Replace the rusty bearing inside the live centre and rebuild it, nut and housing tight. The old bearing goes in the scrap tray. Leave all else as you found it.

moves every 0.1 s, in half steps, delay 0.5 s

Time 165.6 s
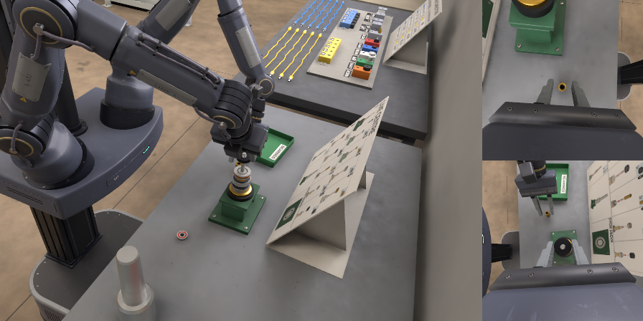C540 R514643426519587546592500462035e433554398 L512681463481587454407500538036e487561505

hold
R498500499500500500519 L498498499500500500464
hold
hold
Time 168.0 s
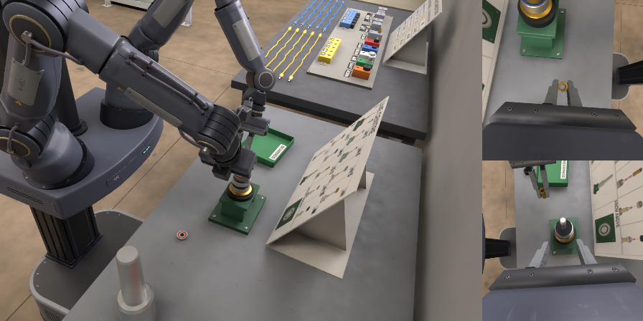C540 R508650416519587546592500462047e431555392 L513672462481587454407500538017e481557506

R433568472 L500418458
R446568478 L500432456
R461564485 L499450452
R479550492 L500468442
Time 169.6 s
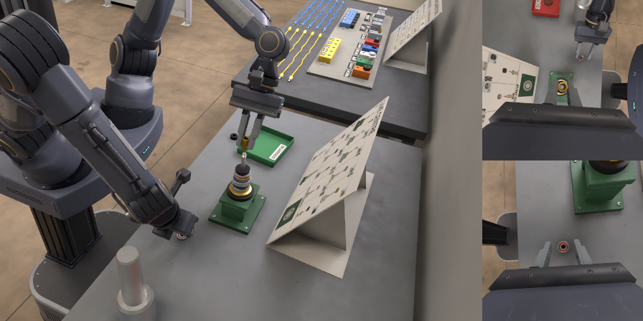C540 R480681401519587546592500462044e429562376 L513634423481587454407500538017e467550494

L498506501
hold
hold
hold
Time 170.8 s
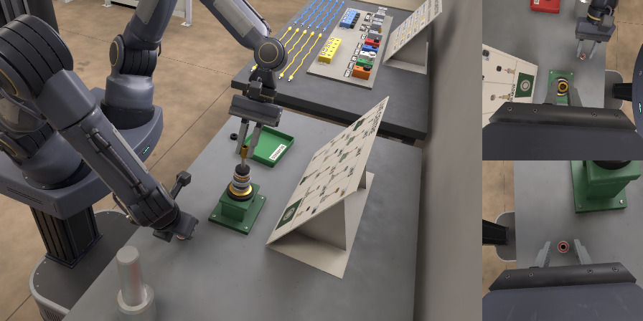C540 R480684401519587546592500462044e430563375 L513640424481587454407500538017e469552493

hold
hold
R499500502500500500460 L498500501500500500519
R499500502500500500460
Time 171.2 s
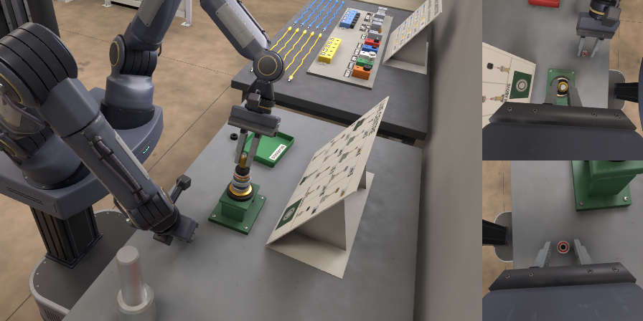C540 R480686401519587546592500462044e432565374 L513647424481587454407500538017e471553491

R500498500500500500460
R498498499500500500463
hold
hold
hold
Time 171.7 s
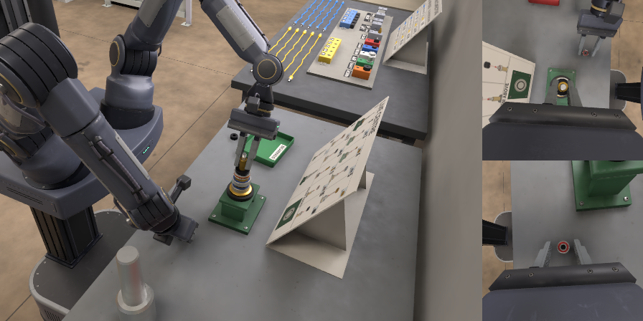C540 R480686401519587546592500462043e432565374 L513649424481587454407500538017e472554490

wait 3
R499488502 L503494511
R499474502 L507492525
R499454502 L513488549
R503434505 L516488569
R509416511 L512498582505498497500e491488531
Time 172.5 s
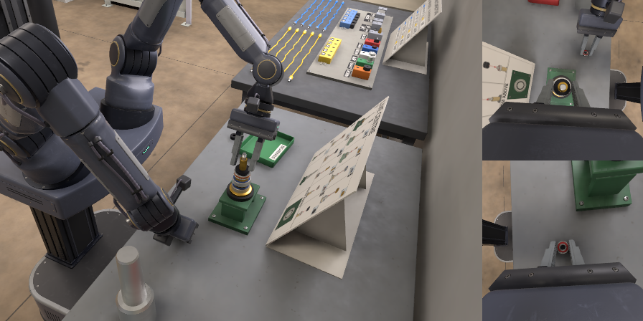C540 R480686401519587546592500462025e432565374 L513649424481587454407500538036e472554490

R518406518 L506510587512496495507
R529402523 L496522593516496494500
R533406528 L489534595518494495500
R537408529 L487540596521492493500
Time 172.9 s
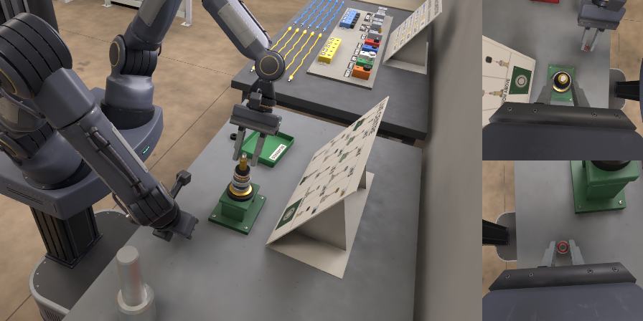C540 R480682401519587546592500462025e429562376 L514648427481587454407500538036e472553494

R537408529 L486540600523492492500
R533414528 L486540600525492493500
R535418529 L485542602527492493500
R539432532 L483542601525492493500
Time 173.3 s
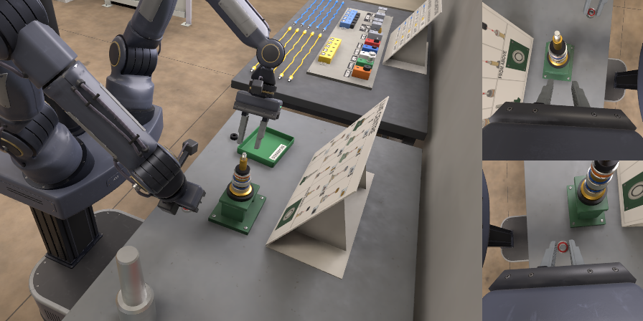C540 R484661404519587546592500462025e420552385 L516650448485590460407500536037e469550501

R542446535 L483542601525492493500
R547466539 L484542599523492494500
R553480540 L486542594520494495500
R554498543 L487548580516496496500
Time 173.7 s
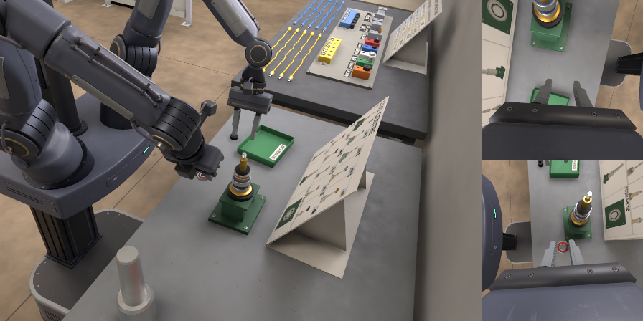C540 R492641410519587546592500462025e415548391 L514659469492596474405500530043e466548505

R551510540 L490550557511496499500
R535520529 L493542533506498500500
R520526516 L496530515
R507524506 L496514505
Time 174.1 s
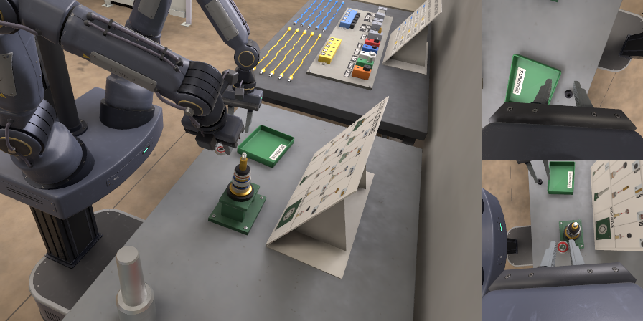C540 R502629418519587546592500462025e418548395 L511668491498600491403500524043e465548505

R500518500
R498512499
R496510499
R496510499 L498500499
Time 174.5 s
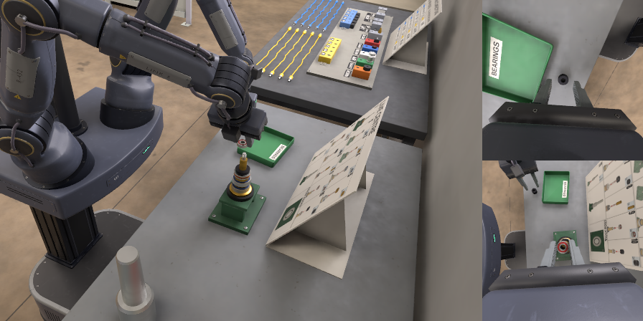C540 R513631426518587546592501462025e428551398 L510679505500600500402500521043e472551504

R498508499
R498506499
R498506499 L498498499
hold
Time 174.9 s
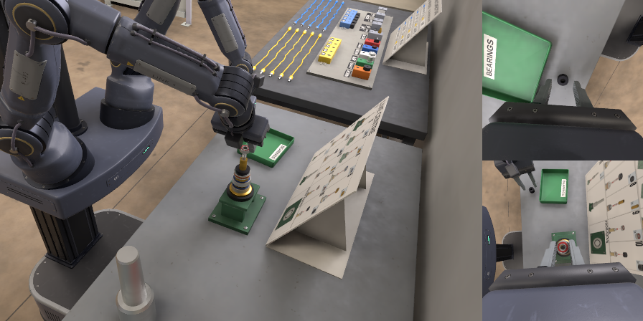C540 R514635426519587546592500462025e431552398 L509681505500600500402500521043e474552504

hold
hold
R498504501 L498504501
R498510501 L498510501
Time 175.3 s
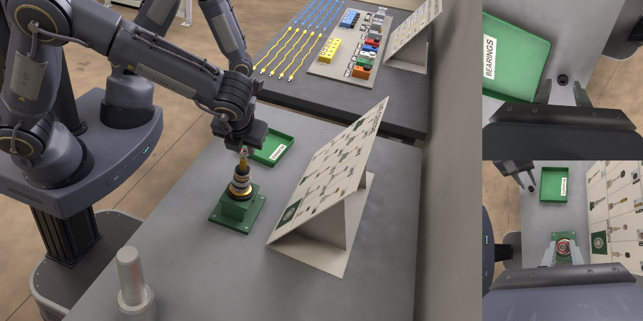C540 R514638426519587546592500462025e432553398 L509681505500600500402500521043e474552504

R498514499 L498518501
R498514499 L498524499
L498520499
L499514502
hold
